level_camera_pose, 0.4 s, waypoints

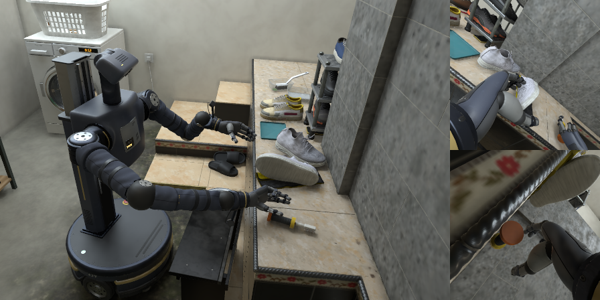R 266 818 941, 90 -2 -43, 43 12 90, 85, tips 15 -3 124, 23 97 125, 6 97 125, -10 40 66, -21 39 59. L 131 728 1285, 55 24 -80, -83 0 -56, 86, tips 15 4 124, 21 -97 126, 4 -97 125, -12 -97 121, -28 -97 106. Base. Camera 1564, 3 53 85, 100 -6 0
R566705485590498457543512590085t500500500i500500500m500500500r500500500l500500500 L533682571555524420417500444086t500500500i500500500m500500500r500500500l500500500 B500500500

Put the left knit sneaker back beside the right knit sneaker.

R562689484590501456544503590085 Lt500501500l500501501
